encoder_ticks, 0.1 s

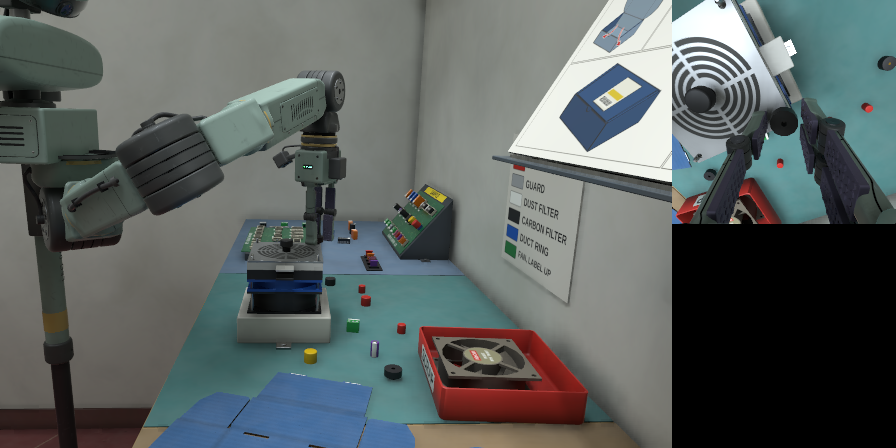R joints 56 107 -66 114 -64 104 -89, 621 33 156, 0 0 -100, 44 90 0, 32. Torso joints 566. Base. Camera 592 -880 366, 7 98 -21, 100 -6 3
2688,3263,1295,3343,1316,3227,1030,32,566,0,0,2048

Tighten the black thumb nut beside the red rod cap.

2688,3264,1295,3342,1317,3227,711,32,566,0,0,2048
